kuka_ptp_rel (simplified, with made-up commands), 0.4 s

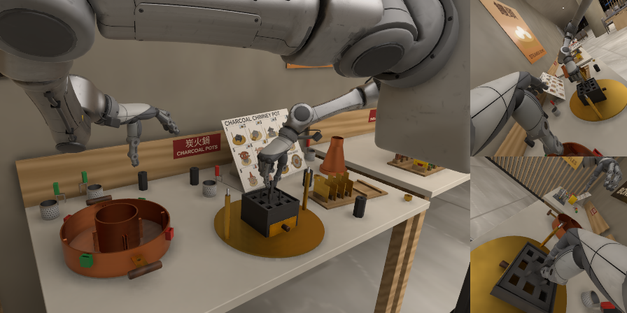R joints 58 40 -82 88 -82 36 134, 508 2 147, 0 4 -100, 1 100 4, 2, tips 17 38 134, 17 64 135, 7 49 68, -11 47 60. L joints 49 90 -84 97 -1 45 62, 543 361 319, 14 -40 -90, -30 85 -43, 104, tips 8 15 130, 25 -117 132, 7 -118 133, -11 -118 129. Torso joints 860. Base. Camera -199 653 577, 76 -55 -34, -57 -82 3

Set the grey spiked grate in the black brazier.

R: GRIP(19.5)
R: SET_thumb({thumb_x -2.6, thumb_y -14.7, thumb_z 0.1})
R: SET_index({index_x -1.1, index_y 14.3, index_z 0.1})
R: SET_middle({middle_x 0.1, middle_y -1.4, middle_z 5.7})
R: SET_ring({ring_x 0.0, ring_y -3.3, ring_z 7.3})
